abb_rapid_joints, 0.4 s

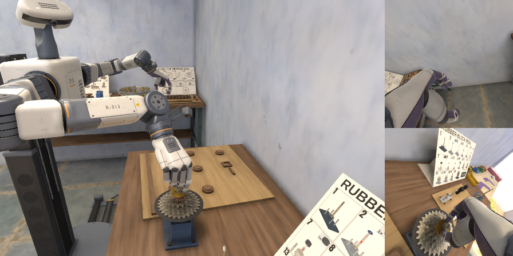R joints 102 72 -106 109 56 -89 98, 527 -452 161, 0 1 -100, 51 -86 -1, 12, tips 14 27 124, 16 61 125, 7 45 63, -10 43 56, -22 42 51. L joints 83 79 -69 129 61 -94 76, 467 361 237, 1 -1 -100, -86 -50 -1, 55, tips 15 -12 124, 24 -82 125, 7 -82 125, -10 -40 66, -21 -39 59. Torso joints 686. Base. Camera 513 -962 526, 9 93 -36, 100 -9 0
T_ROB_R: MoveAbsJ [102.4,72.0,-106.3,108.6,55.9,-88.6,97.7], vmax, fine, tool0;
T_ROB_R: g_MoveTo 11.5;
T_ROB_R: Set_thumb [14.0,26.6,124.3];
T_ROB_R: Set_index [15.8,61.5,124.7];
T_ROB_R: Set_middle [6.7,44.7,62.9];
T_ROB_R: Set_ring [-10.2,43.4,55.7];
T_ROB_R: Set_little [-22.1,42.0,51.0];
T_ROB_L: MoveAbsJ [83.0,78.7,-69.0,129.3,61.2,-93.5,76.5], vmax, fine, tool0;
T_ROB_L: g_MoveTo 55.0;
T_ROB_L: Set_thumb [15.0,-11.8,124.2];
T_ROB_L: Set_index [23.8,-81.9,125.4];
T_ROB_L: Set_middle [6.6,-81.7,125.5];
T_ROB_L: Set_ring [-9.8,-40.0,66.0];
T_ROB_L: Set_little [-21.1,-39.3,59.2];
Set_torso [686.0];
Set_base [0.0,0.0,0.0];

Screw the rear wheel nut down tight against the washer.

T_ROB_R: MoveAbsJ [101.1,84.5,-103.5,108.4,68.0,-57.0,40.0], vmax, fine, tool0;
T_ROB_R: g_MoveTo 13.4;
T_ROB_R: Set_thumb [13.5,26.1,124.2];
T_ROB_R: Set_index [15.3,65.0,124.8];
T_ROB_R: Set_middle [6.6,44.2,67.6];
T_ROB_R: Set_ring [-10.2,41.8,59.8];
T_ROB_R: Set_little [-22.1,41.4,54.6];
T_ROB_L: MoveAbsJ [82.9,78.7,-69.0,129.3,61.1,-93.5,76.5], vmax, fine, tool0;
T_ROB_L: g_MoveTo 55.7;
T_ROB_L: Set_thumb [15.1,-11.8,124.2];
T_ROB_L: Set_index [23.7,-82.1,125.4];
T_ROB_L: Set_middle [6.6,-81.9,125.5];
T_ROB_L: Set_ring [-9.9,-40.2,65.6];
T_ROB_L: Set_little [-21.3,-39.8,58.8];
Set_base [-0.1,0.3,0.0];
